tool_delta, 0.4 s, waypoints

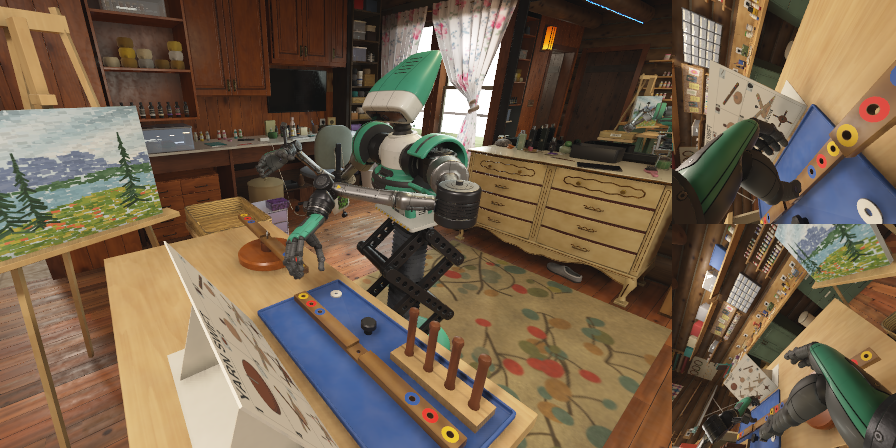R -213 248 1153, 34 3 -94, -92 21 -33, 96, tips 15 -12 123, 21 106 124, 4 106 125, -13 107 122, -28 104 102. L -65 421 701, 27 87 -42, 83 1 56, 54, tips 15 -12 124, 21 -81 125, 3 -81 125, -12 -81 122, -27 -84 109. Base. Camera 536, 0 39 92, 100 -1 0

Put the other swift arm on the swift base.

R500500500 L393504596499498498501t500500500i500499500m500500500r500501500l500500500 B500500500
